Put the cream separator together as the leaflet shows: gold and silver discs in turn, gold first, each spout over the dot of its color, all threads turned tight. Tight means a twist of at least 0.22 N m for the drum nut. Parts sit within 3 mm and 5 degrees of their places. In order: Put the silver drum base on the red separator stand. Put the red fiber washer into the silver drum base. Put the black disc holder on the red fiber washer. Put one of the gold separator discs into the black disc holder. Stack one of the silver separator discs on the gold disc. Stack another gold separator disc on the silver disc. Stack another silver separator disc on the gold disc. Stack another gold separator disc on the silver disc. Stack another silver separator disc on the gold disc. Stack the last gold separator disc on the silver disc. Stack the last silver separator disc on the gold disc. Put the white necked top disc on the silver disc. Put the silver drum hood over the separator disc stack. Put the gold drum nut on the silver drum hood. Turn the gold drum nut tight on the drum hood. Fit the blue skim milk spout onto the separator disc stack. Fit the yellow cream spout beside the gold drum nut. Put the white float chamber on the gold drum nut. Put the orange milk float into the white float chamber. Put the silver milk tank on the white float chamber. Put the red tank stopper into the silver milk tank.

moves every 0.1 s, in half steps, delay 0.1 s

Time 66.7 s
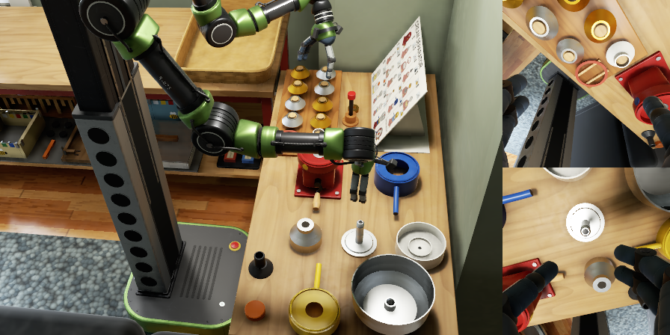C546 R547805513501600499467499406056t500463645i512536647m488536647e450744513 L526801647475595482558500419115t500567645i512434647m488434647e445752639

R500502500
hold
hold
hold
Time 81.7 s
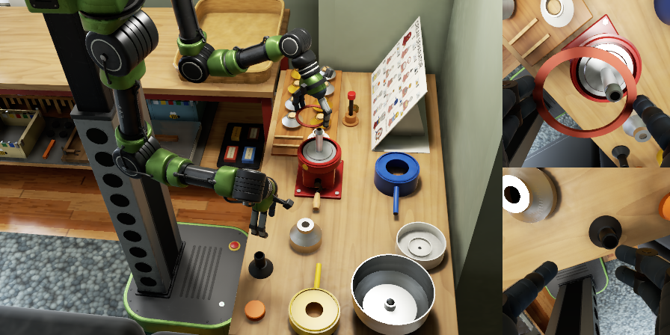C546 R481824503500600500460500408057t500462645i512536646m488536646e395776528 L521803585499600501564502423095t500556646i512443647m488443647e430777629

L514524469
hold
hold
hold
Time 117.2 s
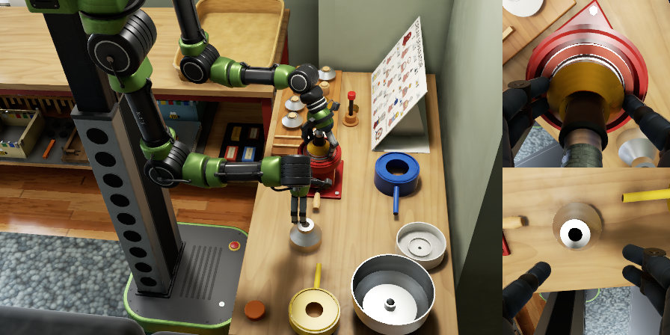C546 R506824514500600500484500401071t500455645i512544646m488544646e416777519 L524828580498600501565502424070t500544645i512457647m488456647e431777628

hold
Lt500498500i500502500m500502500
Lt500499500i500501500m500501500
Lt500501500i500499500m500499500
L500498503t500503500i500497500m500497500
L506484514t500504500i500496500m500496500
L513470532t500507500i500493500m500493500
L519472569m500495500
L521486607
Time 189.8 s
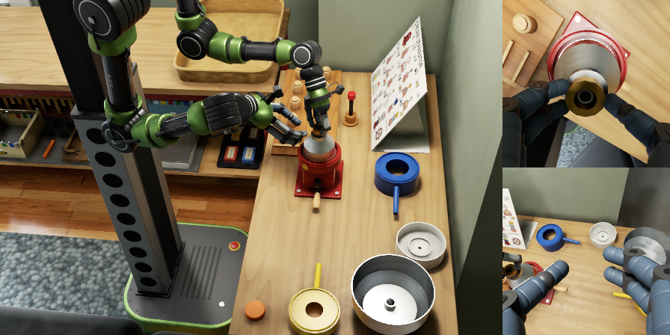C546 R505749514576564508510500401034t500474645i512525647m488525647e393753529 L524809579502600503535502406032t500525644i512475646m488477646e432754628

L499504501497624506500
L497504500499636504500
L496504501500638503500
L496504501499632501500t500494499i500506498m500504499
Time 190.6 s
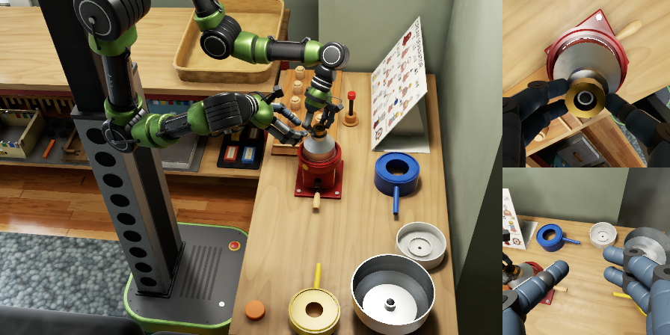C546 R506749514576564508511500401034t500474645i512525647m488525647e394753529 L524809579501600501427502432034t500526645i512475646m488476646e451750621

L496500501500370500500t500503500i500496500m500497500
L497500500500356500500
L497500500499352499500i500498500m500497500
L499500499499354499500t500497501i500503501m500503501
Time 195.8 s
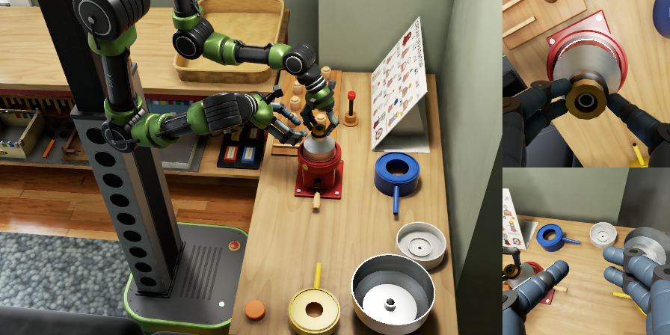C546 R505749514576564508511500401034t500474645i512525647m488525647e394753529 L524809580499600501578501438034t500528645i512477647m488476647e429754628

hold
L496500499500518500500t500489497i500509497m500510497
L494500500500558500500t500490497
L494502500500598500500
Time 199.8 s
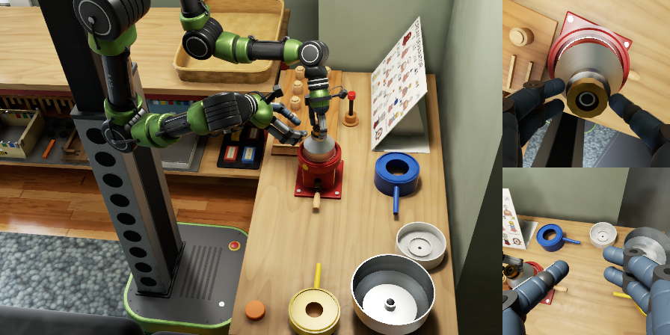C546 R505749514576564508511500401034t500474645i512525647m488525647e393753529 L524810580499600502525503403043t500531645i512472646m488471647e437753626

L500500497499384496500t500495500i500505500m500505500
L499500499499426496500t500502500i500504500m500505500
L497502500499484499500t500497499i500501500m500502500
L496502501500548500500t500492498i500504499m500504499
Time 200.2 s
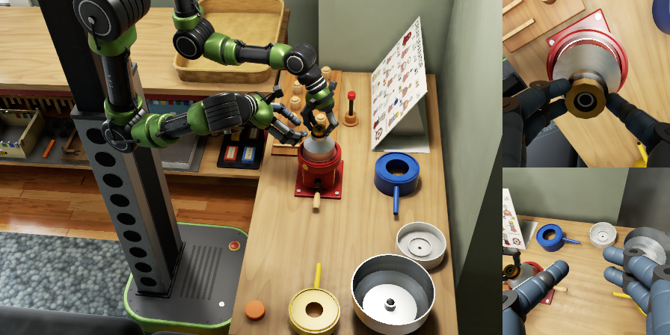C546 R505749514576564508511500401034t500474645i512525647m488525647e394753529 L524809579499600501577502436035t500528646i512476647m488476647e430754628

L496502501500598500500t500487496i500506498m500506498
L496502499500628500500i500507498m500506498
L496500499497642500500t500488497i500508498m500507498
L496500499497646500500m500508498
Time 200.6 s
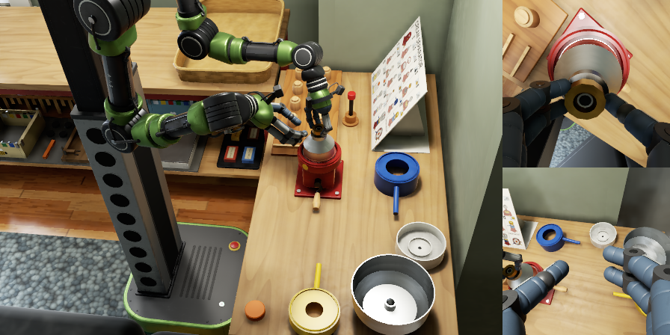C546 R506749514576564508510500401034t500474645i512525647m488525647e394753529 L524810579499600503532503405031t500525645i512477646m488476646e433754627

L497500500497648500500
L496500501497648500500
L496500501499638501500t500493498i500506498m500506498
L494500500499596501500t500498500i500502500m500502500
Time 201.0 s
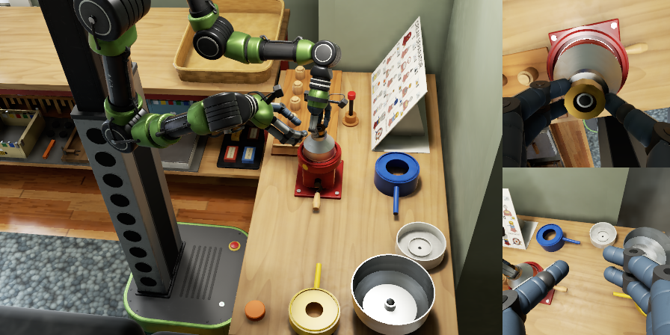C546 R505749514576564508510500401034t500474645i512525647m488525647e393753529 L524810579502600502448502415031t500525645i512477646m488476646e445752624

L496500499500540503500t500501500i500499500m500499500
L497500500501462501500t500502500i500498500m500497500
L499500501500402500500t500503500i500497500m500496500
L497500503500366500500t500504500i500495500m500495500
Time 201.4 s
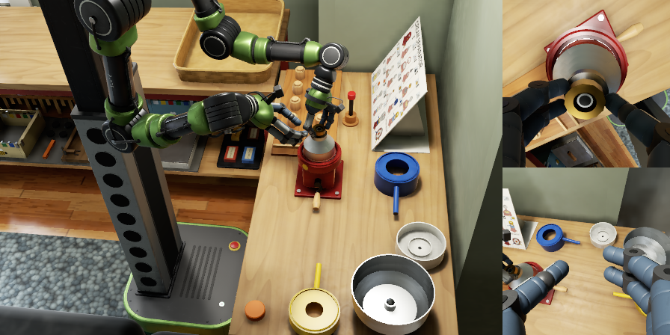C546 R506749514576564508511500401034t500474645i512525647m488525647e393753529 L524810579501600502436502423036t500527645i512475647m488474647e450750621

L497500503499356499500t500505500i500495500
L497500500499354499500m500497500
L499502499499354499500t500495500i500505500m500505500
L499500499499356499500t500495500i500505500m500505500
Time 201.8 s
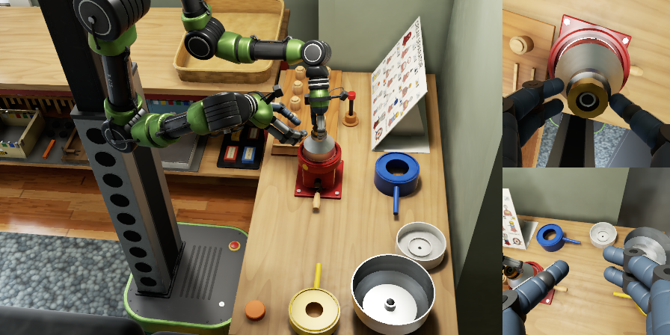C546 R505749514576564508511500401034t500474645i512525647m488525647e393753529 L524810580499600503515503401045t500532645i512470647m488470647e438753626

L500500500499366496500t500495500i500505500m500505500
L499500499499404496500t500501500i500505500m500505500
Lt500498500i500501500m500501500
Lt500495499i500503499m500503499
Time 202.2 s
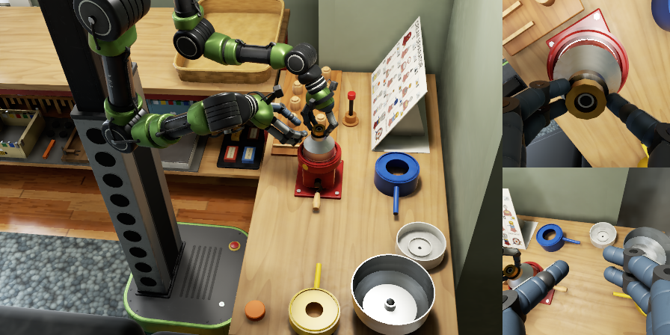C546 R505749514576564508510500401034t500474645i512525647m488525647e394753529 L524810580499600501575502434035t500528646i512476647m488476647e430754628

Lt500491497i500505498m500506498
Lt500491497i500507498m500507498
Lt500493498
L497500500500520500500
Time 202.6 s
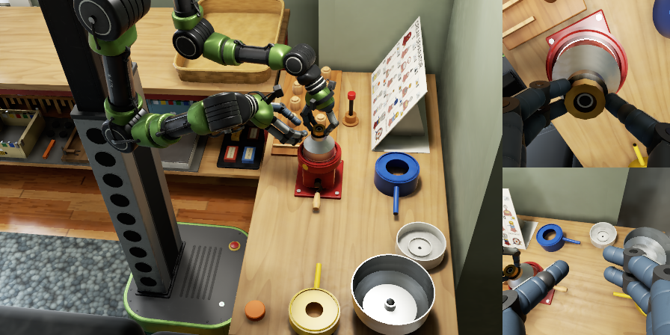C546 R506749514576564508511500401034t500474645i512525647m488525647e394753529 L524810579499600501578501437032t500526645i512476646m488476646e429754629

L496500501500560500500
L496500501500602500500
L494502500500630500500
L496502499497642500500
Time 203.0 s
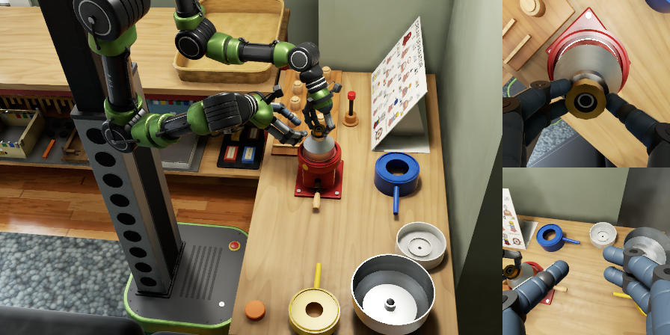C546 R505749514576564508511500401034t500474645i512525647m488525647e394753529 L524810580499600502549502413032t500526645i512477646m488477646e431754628

L497500500497646500500
L497500500497648500500
L497500500499648501500
L496500499499634501500t500495499i500504499m500503499
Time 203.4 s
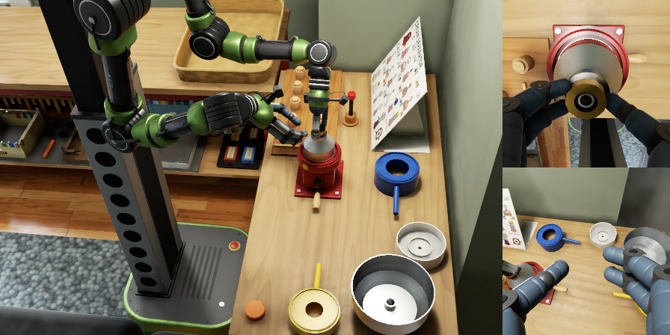C546 R506749514576564508510500401034t500474645i512525647m488525647e394753529 L524810580501600502466502406032t500526645i512477646m488477646e442753625

L494500500499592501500t500499500i500501500m500501500
L494500500499532501500t500501500i500499500m500499500
L496500501501456501500t500503500i500498500m500498500
L497500500501398501500t500504500i500497500m500497500
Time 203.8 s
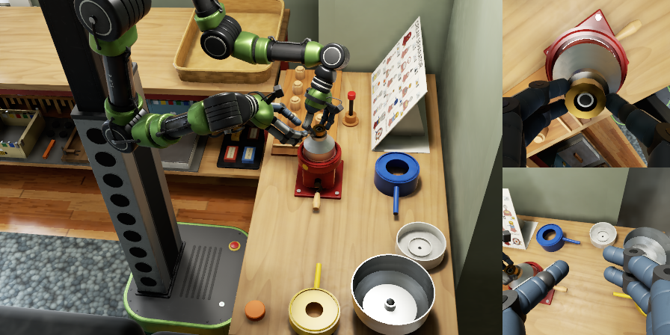C546 R506749514576564508511500401034t500474645i512525647m488525647e393753529 L524810579501600501427501431035t500527645i512475647m488476646e451750621

L499500501500364500500t500504500i500496500m500496500
L497500500499354499500i500496500m500496500
L499500501499352499500i500496500m500496500
L497500500499354499500t500496500i500505500m500505500
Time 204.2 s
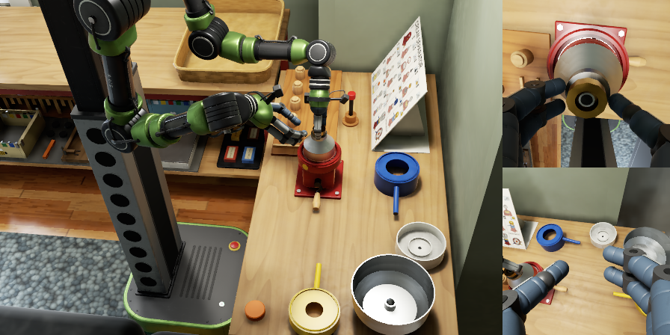C546 R505749514576564508511500401034t500474645i512525647m488525647e393753529 L524810580500600502495502400043t500531645i512471647m488471646e441753625

L500500500500358497500t500494500i500505500m500505500
L500502500500370497500t500496500i500505500
L499500499499408496500t500502500i500505500m500505500
L499500499497458497500t500498500i500502500m500501500
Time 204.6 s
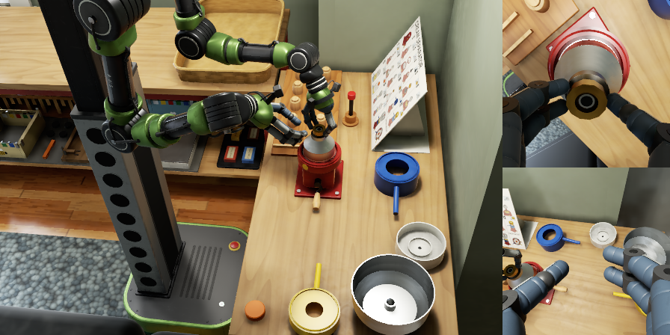C546 R505749514576564508510500401034t500474645i512525647m488525647e394753529 L524810580498600502569503428035t500528645i512475647m488475646e431754628

L497500500499524499500t500494499i500504499m500504499
L497502500500580500500t500492498i500504498m500505498
L496502499500618500500t500492498i500506498m500506498
L496502499499636499500
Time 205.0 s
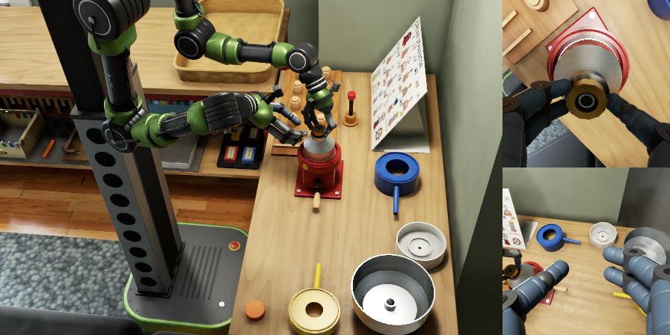C546 R505749514576564508511500401034t500474645i512525647m488525647e394753529 L524810580499600502557502418032t500527645i512477646m488477646e431754628

L496500499497644500500m500505499
L496500499497648500500
L497500500499650501500
L496500501499648501500t500494499
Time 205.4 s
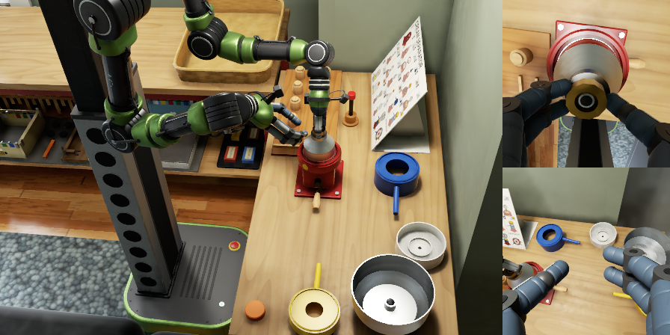C546 R506749514576564508511500401034t500474645i512525647m488525647e394753529 L524810579501600502476502403032t500526645i512477646m488477646e440753625

L494500500499614501500t500497500i500502500m500502500
L494500500499566501500t500501500i500499500m500499500
L494500500499492501500t500502500i500498500m500498500
L497500500500424500500t500503500i500497500m500497500
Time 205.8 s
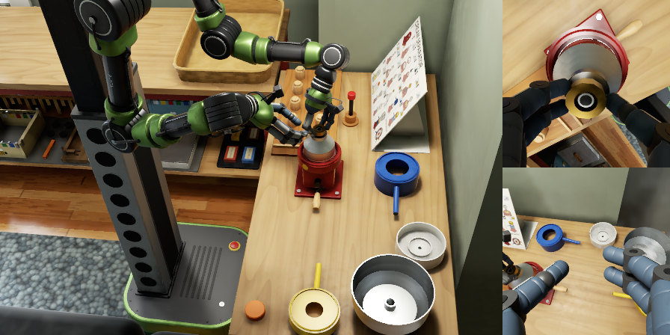C546 R506749514576564508511500401034t500474645i512525647m488525647e393753529 L524810579501600501425502433034t500527645i512476646m488476646e451750621

L497500500500378500500t500504500i500497500m500497500
L497500500500358500500t500502500i500497500m500497500
L499500501500352500500t500502500i500496500m500496500
L499500501499352499500t500499500i500501500m500501500
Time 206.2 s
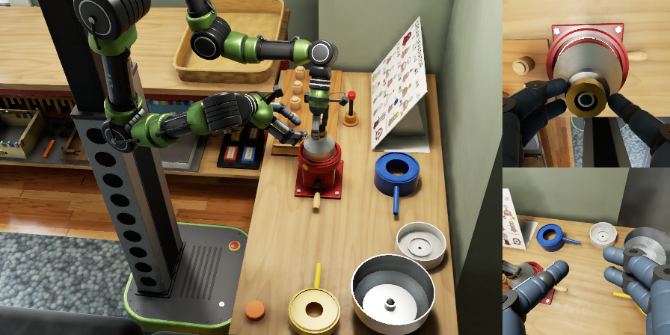C546 R505749514576564508511500401034t500474645i512525647m488525647e393753529 L524810580500600502484502401041t500531645i512473646m488473646e443752624

L500500500500354497500t500496500i500505500m500505500
L499502499500360497500i500505500m500505500
L499500499499388496500t500501500i500505500m500505500
L499500499499430496500t500499500i500501500m500501500
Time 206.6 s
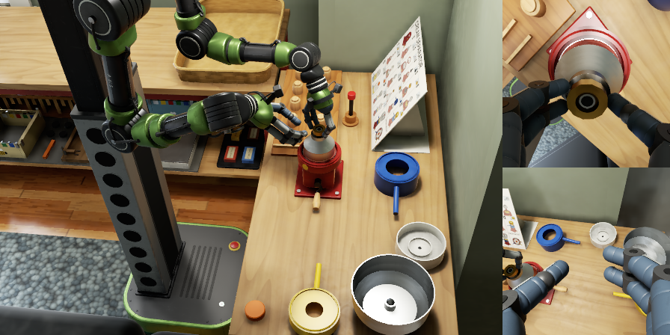C546 R505749514576564508510500401034t500474645i512525647m488525647e394753529 L524810580498600502564503423036t500528645i512476646m488476646e432754628

L497500500497492497500t500495499i500503499m500503499
L497502500499554499500t500490498i500505498m500506498
L497502500500602500500t500493499i500504499m500505499
L496502499500630500500t500493498i500505499m500505499
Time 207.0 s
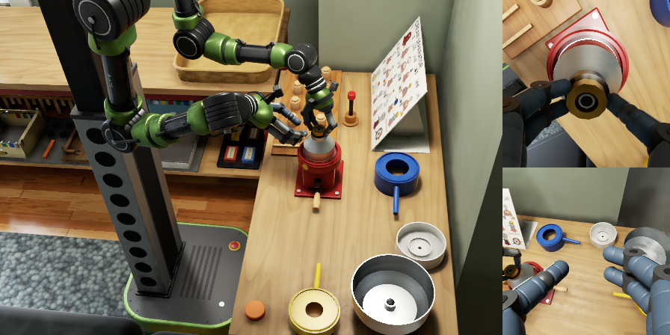C546 R505749514576564508511500401034t500474645i512525647m488525647e394753529 L524810580499600501564502423032t500527645i512477646m488477646e430754628

L496500499499642501500t500492498i500506499m500506499
L496500499497646500500t500490497i500507498m500507498
L497500500497648500500t500493499i500505499m500505499
L496500501497648500500
